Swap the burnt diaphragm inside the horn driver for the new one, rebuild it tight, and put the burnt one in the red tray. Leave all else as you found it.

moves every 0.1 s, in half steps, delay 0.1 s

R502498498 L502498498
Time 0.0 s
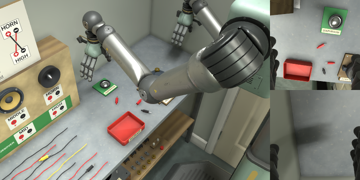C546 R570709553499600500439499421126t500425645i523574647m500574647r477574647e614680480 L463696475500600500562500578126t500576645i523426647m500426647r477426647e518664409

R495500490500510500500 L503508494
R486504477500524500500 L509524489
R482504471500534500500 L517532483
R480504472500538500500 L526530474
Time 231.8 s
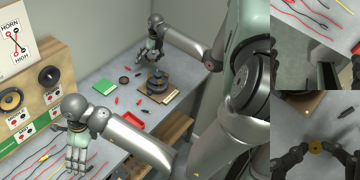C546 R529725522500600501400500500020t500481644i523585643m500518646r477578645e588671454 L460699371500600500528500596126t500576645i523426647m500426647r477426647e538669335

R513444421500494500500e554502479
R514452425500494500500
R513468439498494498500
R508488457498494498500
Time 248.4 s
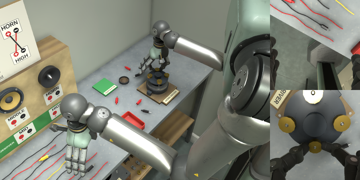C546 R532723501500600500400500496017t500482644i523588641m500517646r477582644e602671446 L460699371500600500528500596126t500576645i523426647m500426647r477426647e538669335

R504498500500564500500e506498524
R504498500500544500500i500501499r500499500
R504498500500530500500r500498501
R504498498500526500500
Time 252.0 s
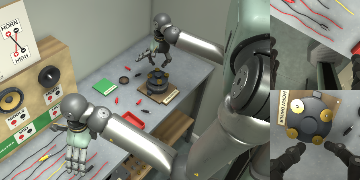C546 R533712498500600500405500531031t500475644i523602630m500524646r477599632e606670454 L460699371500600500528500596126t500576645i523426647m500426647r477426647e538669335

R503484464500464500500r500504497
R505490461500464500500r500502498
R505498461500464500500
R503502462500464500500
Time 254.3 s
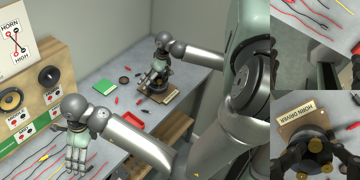C546 R534722481500600500412500453025t500478644i523603629m500520646r477600632e613669440 L460699371500600500528500596126t500576645i523426647m500426647r477426647e538669335

Rm500496500
Rt500504500m500501500
Rt500508497i500498502m500486495r500502498
Rt500519491i500494505m500471485r500499501
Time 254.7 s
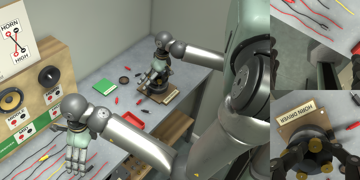C546 R534722481500600500412500453022t500480645i523603629m500520647r477600632e613669440 L460699371500600500528500596126t500576645i523426647m500426647r477426647e538669335

Rt500526486m500460476r500496504
Rt500524488i500494505m500462478r500493505
Rt500526487i500494505m500461477r500493505
Ri500494505m500460476r500493505
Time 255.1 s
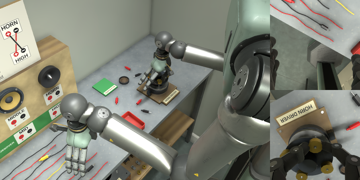C546 R534723481500600500412500452017t500482644i523597634m500517646r477594636e613669440 L460699371500600500528500596126t500576645i523426647m500426647r477426647e538669335

Ri500493505r500493504
Rr500493504
R502498498500504500500
R502498500500516500500i500497502r500493503
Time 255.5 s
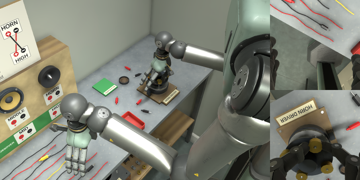C546 R534723481500600500412500453017t500482644i523589640m500517646r477586641e613669440 L460699371500600500528500596126t500576645i523426647m500426647r477426647e538669335

R500496500500524500500i500496502m500460477r500493503
R500496498500528502500
R502498498500526502500r500496502
R502498500500494500500i500496502
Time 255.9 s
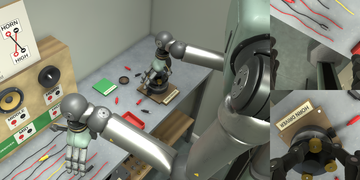C546 R534723481499600500405499468018t500482644i523585642m500518646r477580644e614669441 L460699371500600500528500596126t500576645i523426647m500426647r477426647e538669335

hold
Ri500496502m500460476
hold
Ri500497501
Rt500519492i500498501m500470486
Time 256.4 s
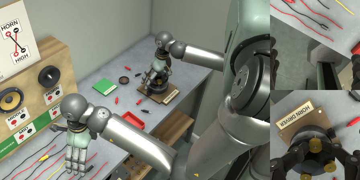C546 R534723481500600500407500463017t500482644i523581644m500517646r477578645e613669440 L460699371500600500528500596126t500576645i523426647m500426647r477426647e538669335

Rt500506498i500501500m500491497
R502496498502500498500t500499500i500502499m500500501
Rm500501500
R502498500500500500500t500500499
Rt500500499m500500499
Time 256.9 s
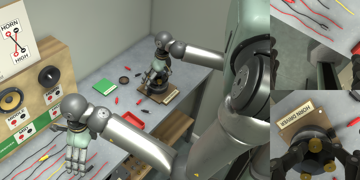C546 R534722481501600500407501462022t500480645i523581644m500520647r477578645e614669441 L460699371500600500528500596126t500576645i523426647m500426647r477426647e538669335

Rt500497499m500502499
R500494500t500496500m500503499
R502480500
R502466498i500507496m500502500r500508496
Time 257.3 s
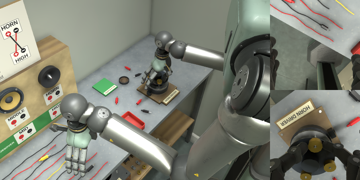C546 R534722481500600500407500462025t500478644i523582643m500521646r477578645e614669441 L460699371500600500528500596126t500576645i523426647m500426647r477426647e538669335

R502460498i500513492r500514492
R502464500t500499501i500515490r500514492
R502478500i500514490r500513491
Rr500510493
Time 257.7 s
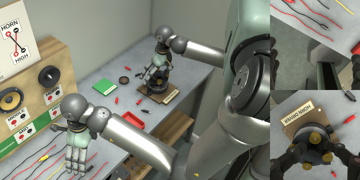C546 R534714481500600500407500462029t500476644i523592637m500523646r477588639e614669444 L460699371500600500528500596126t500576645i523426647m500426647r477426647e538669335

Ri500506495r500508494
Ri500504497
Rt500499500i500502498m500501501r500503498
Rt500491503i500497503m500509503r500498502
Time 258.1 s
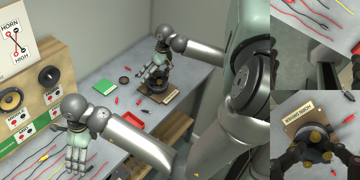C546 R534714481500600500407500462030t500475645i523602629m500523646r477599632e614669444 L460699371500600500528500596126t500576645i523426647m500426647r477426647e538669335

Rt500474505i500486510m500525505r500488509
Rt500462503i500477514m500536502r500479513
Rt500458498i500477514m500537499r500477513
Ri500483509m500531496
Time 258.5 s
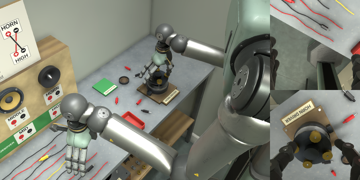C546 R534714481500600500407500462081t500451650i523587640m500549651r477586641e614669444 L460699371500600500528500596126t500576645i523426647m500426647r477426647e538669335

Rt500480495m500519496
Rt500489497
hold
Rt500497499
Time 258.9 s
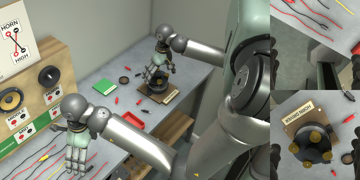C546 R534714481500600500407500462126t500426646i523575647m500573647r477574646e614669444 L460699371500600500528500596126t500576645i523426647m500426647r477426647e538669335

R496494500500504500500t500502500i500497500m500497500r500497500
R487486507500514500500t500507500i500493500m500494500r500493500
R471480516500524502500t500509500i500490500m500491500r500491500
R450480528500532502500t500511500i500490500m500490500r500490500
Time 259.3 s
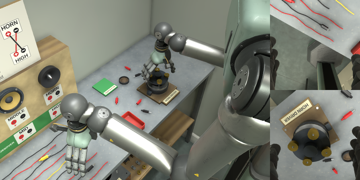C546 R531712482500600500405500469123t500429646i523569647m500569647r477569647e613669446 L460699370500600500528500596126t500576645i523426647m500426647r477426647e538669335

R435484536500536500500t500509500i500490500m500489500r500490500
R425490540500536500500t500508500i500489500m500489500r500489500
R423496545500536500500t500506500i500489500m500489500r500489500
R425504542500536500500t500506499i500489500m500489500r500489500
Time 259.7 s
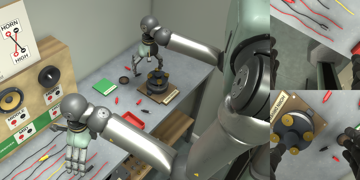C546 R514709491501600500400500499097t500440646i523555647m500555647r477555647e594671457 L460699371500600500528500596126t500576645i523426647m500426647r477426647e538669335

R425512540502536502500t500506499i500489500m500489500r500489500
R429524540502536502500t500507499i500491500m500496500r500496500
R433540538500536502500t500508500i500496500m500495500r500496500
R442554531500536502500t500509500i500497500m500496500r500496500
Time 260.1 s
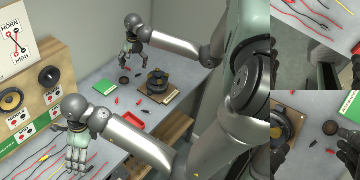C546 R500714500501600500403501523083t500446645i523545647m500547647r477547647e581669461 L460699371500600500528500596126t500576645i523426647m500426647r477426647e538669335

R456564524502536502500t500499500i500499500m500499500r500499500
R473570516502536502500t500509500i500492500m500494500r500493500
R485568509502534502500t500500499i500499500m500499500r500498500
R494558502500532502500t500504500
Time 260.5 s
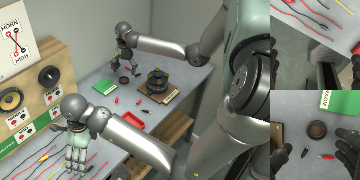C546 R491729505501600500413501549074t500451645i523541647m500543647r477543647e567667461 L460699371500600500528500596126t500576645i523426647m500426647r477426647e538669335

R500542500500524502500t500505500i500500499m500498500r500498500
R502520498502512502500t500516499i500493499m500492499r500493499
Rt500501500i500501500m500501500r500501500
R502498498500500500500t500499500m500502500r500502500
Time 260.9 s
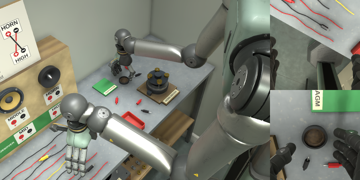C546 R490736505500600500421500561061t500459645i523539646m500539646r477539647e563666458 L460699371500600500528500596126t500576645i523426647m500426647r477426647e538669335

Rm500505500r500505500
hold
R502506500
R502522498
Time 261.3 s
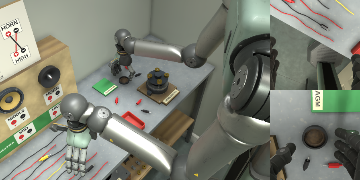C546 R490737505500600500421500561069t500456645i523542647m500543647r477543647e563666458 L460699371500600500528500596126t500576645i523426647m500426647r477426647e538669335

R502534498
R502534498
R504524500
R502510500
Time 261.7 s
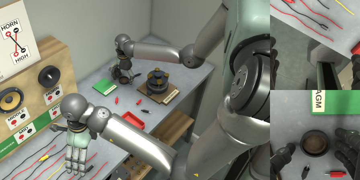C546 R490744505500600500421500561069t500456645i523542647m500543646r477543647e561665456 L460699371500600500528500596126t500576645i523426647m500426647r477426647e538669335

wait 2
Rt500503500i500497500m500497500r500497500
Rt500506500i500494500m500494500r500494500
Rt500509500i500491500m500490500r500490500
Rt500511500i500489500m500489500r500489500
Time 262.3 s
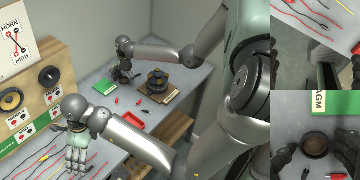C546 R490745505500600500421500561066t500457645i523541647m500541646r477541646e561665456 L460699371500600500528500596126t500576645i523426647m500426647r477426647e538669335

Rt500512500i500488500m500488500r500488500
Rt500502500i500499500m500499500r500499500
Rt500504499i500501500m500498500r500501500
Rt500506498i500501499m500495499r500501500
